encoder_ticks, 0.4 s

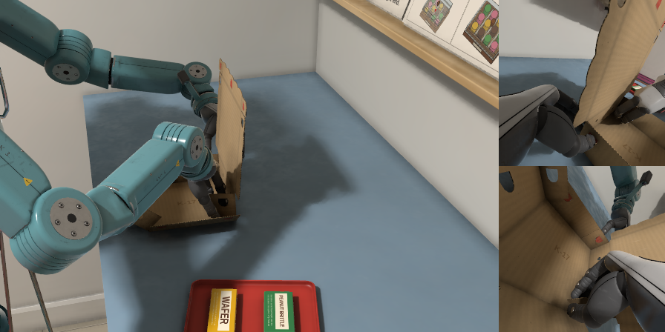R joints 42 27 -55 94 42 -54 -24, 505 -72 815, 27 -11 -96, 36 93 0, 7, tips 14 26 123, 20 45 122, 4 50 124. L joints 47 13 -29 44 92 -68 -17, 541 68 844, -45 -71 -54, -87 49 8, 17, tips 14 -31 124, 21 -64 125, 4 -62 125. Torso joints 326. Base. Camera 291 -1071 1475, 24 84 -48, 96 -27 0
2520,2352,1420,3113,2522,1431,1773,7,14,26,123,20,45,122,4,50,124,2588,2199,1723,2554,3089,1280,1856,17,14,-31,124,21,-64,125,4,-62,125,326,0,0,2048

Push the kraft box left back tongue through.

2514,2352,1417,3099,2527,1444,1764,9,19,25,124,21,49,124,4,50,124,2598,2232,1751,2502,3111,1236,1799,21,15,-29,124,21,-65,125,4,-65,125,326,0,0,2048
